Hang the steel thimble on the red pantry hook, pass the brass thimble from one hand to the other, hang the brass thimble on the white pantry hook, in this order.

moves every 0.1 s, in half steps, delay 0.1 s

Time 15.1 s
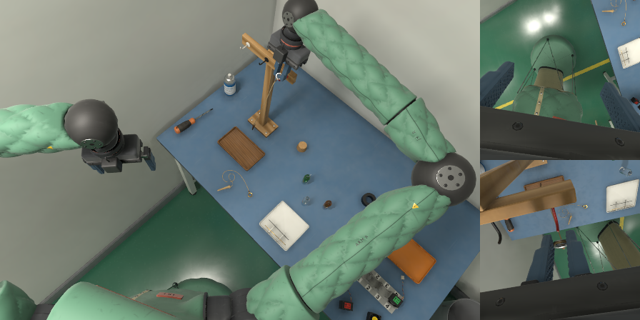C567 R529709405488599488569500428017e605665306 L432688322500600500600500507110e310629292

hold
hold
hold
hold
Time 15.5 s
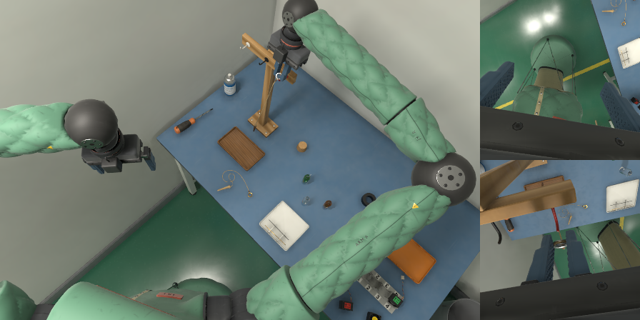C567 R529709405488599488569500428017e605665306 L432688322500600500600500507110e310629292

hold
hold
hold
hold
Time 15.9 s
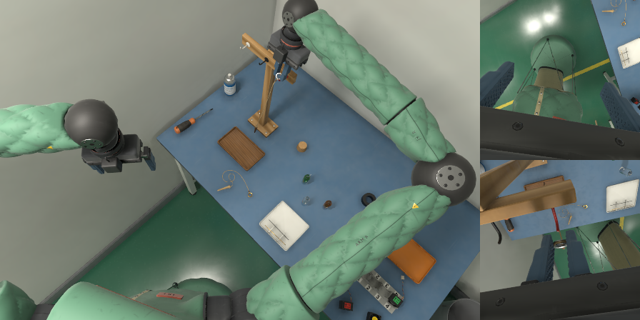C567 R529709405488599488569500428017e605665306 L432688322500600500600500507110e310629292

hold
hold
hold
hold
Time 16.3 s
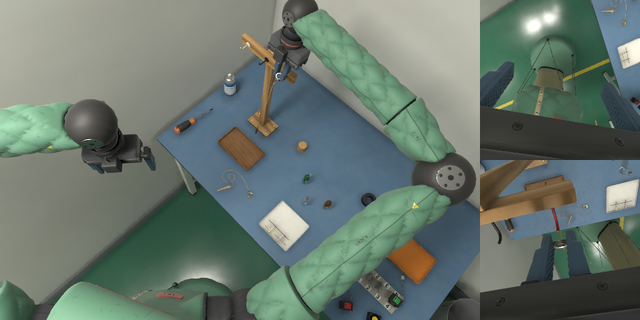C567 R529709405488599488569500428017e605665306 L432688322500600500600500507110e310629292

hold
hold
hold
hold
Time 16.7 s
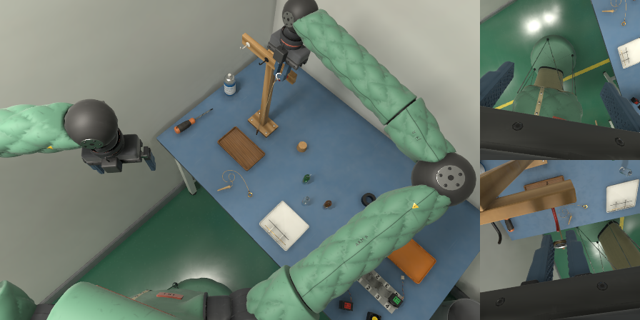C567 R529709405488599488569500428017e605665306 L432688322500600500600500507110e310629292

hold
hold
hold
hold
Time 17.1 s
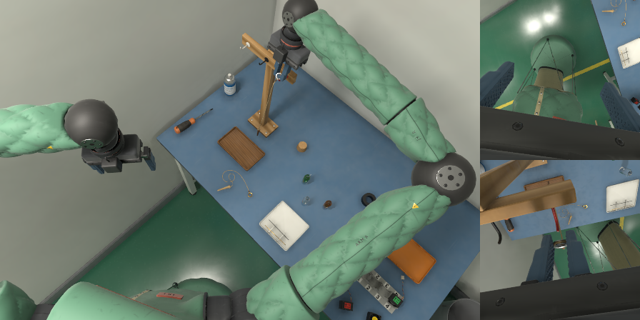C567 R529709405488599488569500428017e605665306 L432688322500600500600500507110e310629292

hold
hold
hold
hold
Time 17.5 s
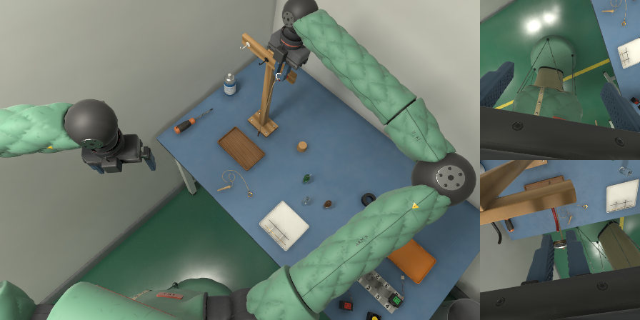C567 R529709405488599488569500428017e605665306 L432688322500600500600500507110e310629292

hold
hold
hold
hold
